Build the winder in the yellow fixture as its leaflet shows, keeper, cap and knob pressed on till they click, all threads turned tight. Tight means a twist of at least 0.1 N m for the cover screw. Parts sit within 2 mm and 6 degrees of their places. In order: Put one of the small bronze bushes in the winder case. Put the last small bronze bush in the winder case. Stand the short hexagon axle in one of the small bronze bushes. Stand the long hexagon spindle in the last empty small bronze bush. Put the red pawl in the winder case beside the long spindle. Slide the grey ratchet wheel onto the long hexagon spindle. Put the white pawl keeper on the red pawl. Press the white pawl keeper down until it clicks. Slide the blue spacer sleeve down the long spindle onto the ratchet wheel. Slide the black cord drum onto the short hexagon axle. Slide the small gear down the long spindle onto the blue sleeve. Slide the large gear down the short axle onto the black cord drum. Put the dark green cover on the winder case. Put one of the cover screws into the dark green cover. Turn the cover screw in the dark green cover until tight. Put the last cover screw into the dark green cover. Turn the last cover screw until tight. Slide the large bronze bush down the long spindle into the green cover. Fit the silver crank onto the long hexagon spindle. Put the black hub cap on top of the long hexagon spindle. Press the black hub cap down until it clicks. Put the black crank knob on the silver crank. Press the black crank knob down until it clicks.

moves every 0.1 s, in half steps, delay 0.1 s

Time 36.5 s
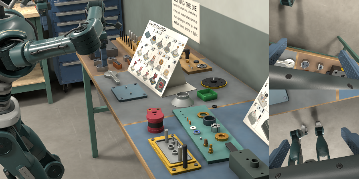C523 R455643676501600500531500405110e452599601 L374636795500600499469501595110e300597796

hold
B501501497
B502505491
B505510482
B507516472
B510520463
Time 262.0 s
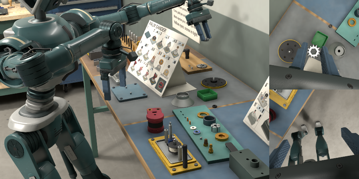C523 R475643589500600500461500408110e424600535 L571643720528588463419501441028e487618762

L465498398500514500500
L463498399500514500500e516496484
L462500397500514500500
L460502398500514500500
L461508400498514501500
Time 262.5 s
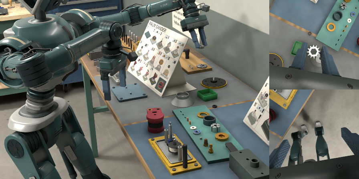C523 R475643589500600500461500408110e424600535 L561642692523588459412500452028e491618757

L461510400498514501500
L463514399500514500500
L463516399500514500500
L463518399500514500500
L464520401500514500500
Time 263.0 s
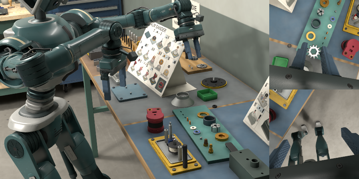C523 R475643589500600500461500408110e424600535 L550646664517588457407500464028e499620746

L464524401500514500500
L467526402500514500500
L466528400499514498500
L465530403498514501500
L463530404498514501500
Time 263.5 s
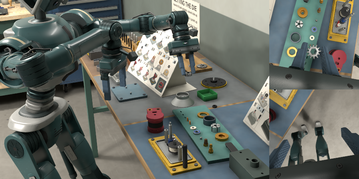C523 R475643589500600500461500408110e424600535 L541652637511589455403500477028e506623728

L464530405500514500500e511504427
L463532406499512498500
L460532405499512498500
L456536407500512500500
L457538412500510500500
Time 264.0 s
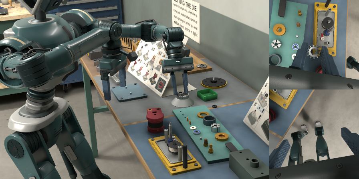C523 R475643589500600500461500408110e424600535 L530661610505588453401500489028e509626708

L457538421500508500500
L462540437499508498500
L475538461
L491532484500502500500
L498520497
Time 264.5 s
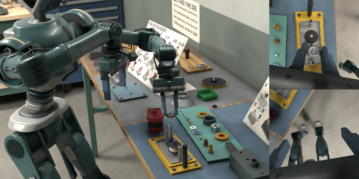C523 R475643589501600500461500408110e424600535 L520672591502588453400501497028e506630691

hold
hold
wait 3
L501498502
hold
hold
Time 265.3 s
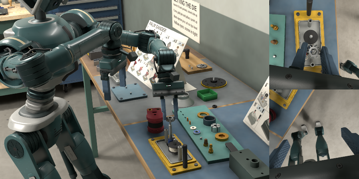C523 R475643589500600500461500408110e424600535 L520674591502588453400500497028e506631691

hold
L497502499
L496504498498502501500
L497508499
L500512500
L500516500
L500516500
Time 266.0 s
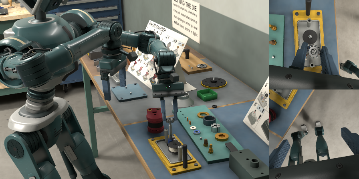C523 R475643589500600500461500408110e424600535 L519676591501588453400500498028e506633691

L500514500
L500512500
L500508500
hold
hold
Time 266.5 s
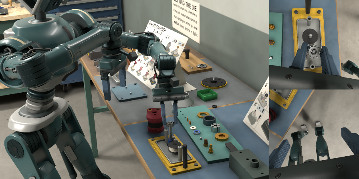C523 R475643589500600500461500408110e424600535 L519679591501588453400500498028e505634691

hold
L500518500
L500538500
L500550500
L500552500
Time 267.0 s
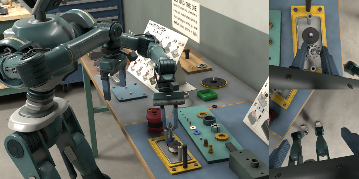C523 R475643589500600500461500408110e424600535 L519686591501588453400500498028e505637691

L498542501
L498528501
L500514500
hold
hold
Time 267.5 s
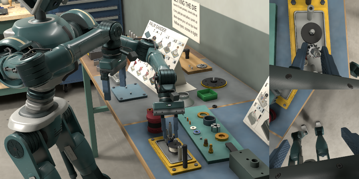C523 R475643589500600500461500408110e424600535 L519693591501588453400500498028e504641691

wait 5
L499500498500500500510
L499500498500500500508
L500500500
hold
hold
hold
R500496500e500494500 L500496500e500494500
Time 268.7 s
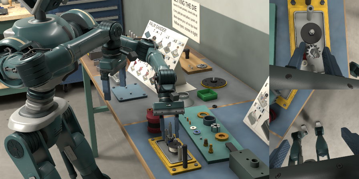C523 R475643589500600500461500408110e424600535 L519693591501588453400500498036e504641691

R500482500e500482500 L500484500e500482500
R500466500e500468500 L500466500e500468500
R500454500e500458500 L500454500e500458500
R500450500e500454500 L500448500e500452500
R500452500e500454500 L500452500e500454500
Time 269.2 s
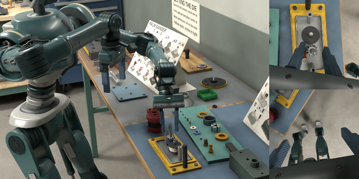C523 R475635589501600500461500408110e424594535 L519685591501588453400500498036e504634691

R500460500e500458500 L500460500e500458500
R500472500e499464498 L500474500e497466499
L500490500
hold
hold
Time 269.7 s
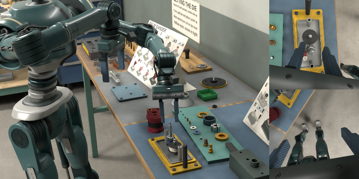C523 R475627589500600500461500408110e424584535 L519677591501588453400500498036e503624691

hold
hold
L500476500
L506454503500498500500
L535448521502492499500
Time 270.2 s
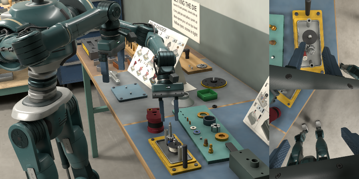C523 R475627589500600500461500408110e424584535 L519674591501588453400500498036e504624691

L565458541502488499500
L583472556502484499500
L588486565503482501500
L587492568501482502500
L585496571501482502500
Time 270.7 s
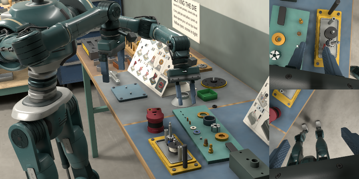C523 R475627589501600500461500408110e424584535 L538666604507589455401500485036e507618698

L581500578502482499500
L578502580502480499500
L573502583503480501500
L570504587503478501500
L565504590503478501500
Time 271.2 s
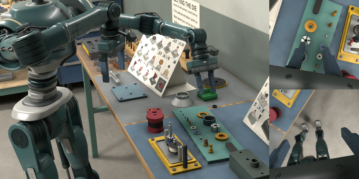C523 R475627589501600500461500408110e424584535 L560666626515590458406500467036e507617709

L563504593503478501500
L557502596503478501500
L551504597503478501500
L546504600503478501500
L542504602503478501500
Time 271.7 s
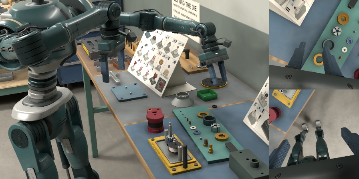C523 R475627589501600500461500408110e424584535 L577667655523591465416500446036e506616722

L539504604503478501500
L533504606503478501500
L528502609501476502500
L522502607501476502500
L516504608503478501500
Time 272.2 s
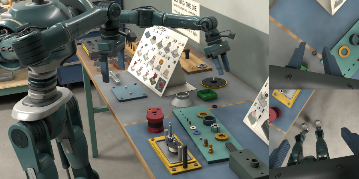C523 R475627589501600500461500408110e424584535 L585668684529592472430500429036e503615735

L511504611503478501500
L506504612501478502500
L501504610501478502500
L496504610503478501500
L491502609503478501500
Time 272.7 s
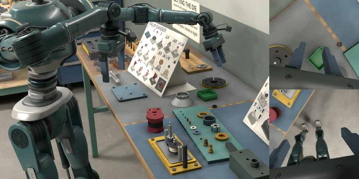C523 R475627589500600500461500408110e424584535 L586669712532592479444501417036e498614745

L484502608501478502500
L479504609501480502500
L476504608501480502500
L471504606501480502500
L466504605501480502500
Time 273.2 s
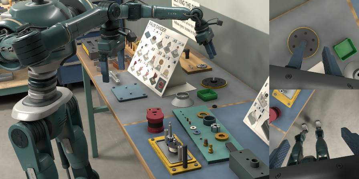C523 R475627589500600500461500408110e424584535 L581670742534593487462501408036e489612758

L460504603501480502500
L456502601501482502500
L454502597501484502500
L454504589499484503500
L455504579499486503500
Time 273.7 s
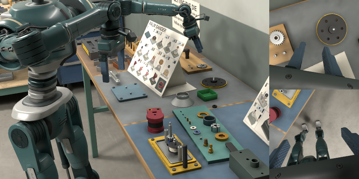C523 R475627589500600500461500408110e424584535 L569671769534594494478501402036e477608770

L465502559501490502500
L473502538501494502500
L488502519
L497500506
hold
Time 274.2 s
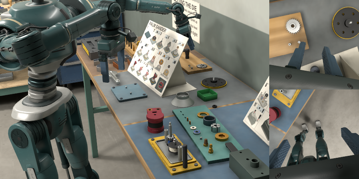C523 R475627589501600500461500408110e424584535 L562671781534594496485501401036e470605774

hold
B499501499
B495505496
B491510492
B486515487
B481519483
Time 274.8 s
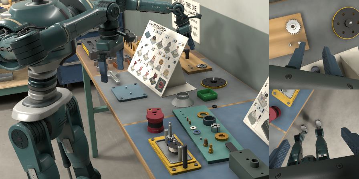C523 R473627591500600500460500408110e421584538 L563671781533594496484501401036e471605776

L500500500 B477524479
B474528476
B471531473
B468534471
B467536470
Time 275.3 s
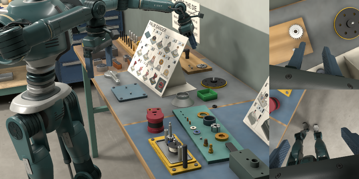C523 R459627604500600500451500413110e400584559 L567671785533594492475501403036e475605790

B466537469
B465537468
B465537467
B466537468
B467535470
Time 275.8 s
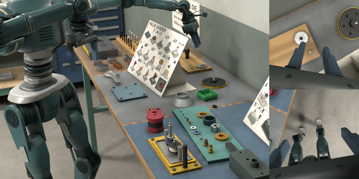C523 R443627624501600500441500419110e379584585 L572671791532594488463501407036e482605806

B469533472
B472530474
B475527477
B479522480
B483518484
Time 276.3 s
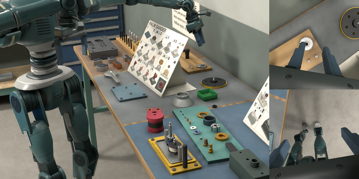C523 R432627641500600499433500425110e365584608 L577671794530594485454501411036e488605818

B487514488
B492509493
B496504497
hold
hold
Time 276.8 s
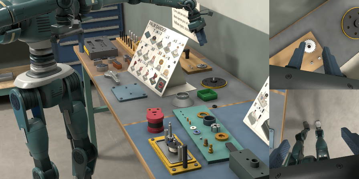C523 R429627647500600499431500428110e362584614 L578671796530594484451501413036e490605822

hold
hold
hold
L500502500
L499508498
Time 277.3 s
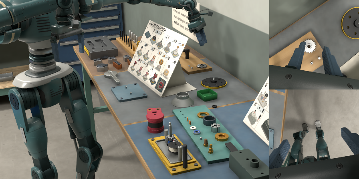C523 R429627647500600499431500428110e362584614 L578671795530594484451501413036e490605822

L498516497498502501500
L497524495
L495530496499502503500
L494532494e506498494
L495536499498500501500e506494494
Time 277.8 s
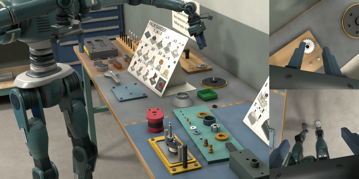C523 R429627647500600499431500428110e362584614 L577677794528594483450499413036e491606821

L498534501e506496494
L498534504e509498492
L499530505e507498492
L499526510e503498494
L500522512502498499500e506494494
